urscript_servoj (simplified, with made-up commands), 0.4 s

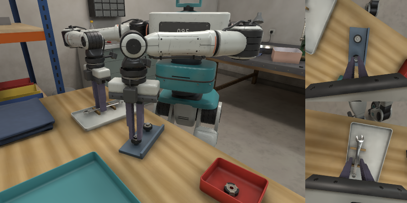R joints 79 65 -79 124 -93 94 -93, 369 -269 824, 0 0 -100, 48 88 0, 30. L joints 92 -1 -91 59 -88 90 -110, 527 -36 845, 0 0 -100, -17 99 0, 12. Torso joints 263. Base. Camera 964 186 1175, -85 -33 -42, -36 93 0
right: servoj([1.3830, 1.1381, -1.3748, 2.1675, -1.6179, 1.6353, -1.6220])
right: rq_move(196)
left: servoj([1.6105, -0.0182, -1.5810, 1.0311, -1.5319, 1.5764, -1.9249])
left: rq_move(231)
set_torso([0.263])
set_base([0.000, 0.000, 0.0000])

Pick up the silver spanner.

right: servoj([1.3824, 1.1374, -1.3750, 2.1666, -1.6185, 1.6356, -1.6222])
right: rq_move(255)
left: servoj([1.6109, -0.0172, -1.5819, 1.0390, -1.5382, 1.5750, -2.1120])
left: rq_move(207)
